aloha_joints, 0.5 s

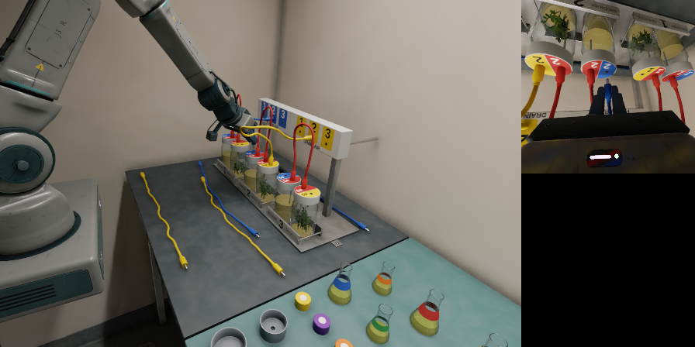R joints -30 28 -14 116 -40 -11 42, 631 199 190, 66 25 -71, -36 93 0, 12. Torso joints 596. Base. Camera 231 -598 495, 44 79 -43, 89 -46 6
[-0.525, 0.485, -0.245, 2.026, -0.697, -0.188, 0.725, 0.11, 0.596, 0.000, 0.000, 0.000]

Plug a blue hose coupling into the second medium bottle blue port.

[-0.525, 0.503, -0.247, 2.024, -0.688, -0.198, 0.721, 0.00, 0.596, 0.000, 0.000, 0.000]
